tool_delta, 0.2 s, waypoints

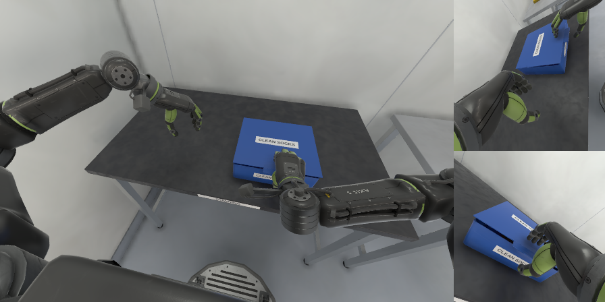R 156 439 301, 9 90 42, 19 -43 88, 61, tips 15 6 124, 21 83 125, 4 83 125, -12 83 121, -27 85 109. L -126 353 396, 0 100 0, -89 0 -45, 52, tips 15 -13 124, 21 -80 125, 4 -80 126, -12 -81 121, -28 -83 109. Base. Head 11 49. Camera 1342, 0 75 66, 100 0 0

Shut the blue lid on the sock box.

R500483511500499501496t500504501i500501500m500500500r500501500l500500500 L500500500500500501500t500500500i500500500m500500500r500500500l500500500 B500500500 E499500
